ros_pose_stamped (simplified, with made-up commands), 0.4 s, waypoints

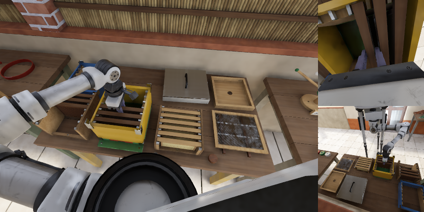R 644 54 166, 1 0 -100, -92 38 -1, 25. Base. Head -15 54. Camera 240 -19 709, 56 -15 -81, -26 -97 0
pose: {position: {x: 0.6439, y: 0.0536, z: 0.1657}, orientation: {x: -0.557, y: 0.831, z: -0.001, w: 0.004}}
gripper: {position: 0.0245}
base: {forward: 0.0000, left: 0.0000, turn_left: 0.000}
head: {pan: -0.259, tilt: 0.951}

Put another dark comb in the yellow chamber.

pose: {position: {x: 0.6439, y: 0.0536, z: 0.1852}, orientation: {x: -0.557, y: 0.831, z: 0.000, w: 0.004}}
base: {forward: 0.0001, left: 0.0001, turn_left: 0.000}
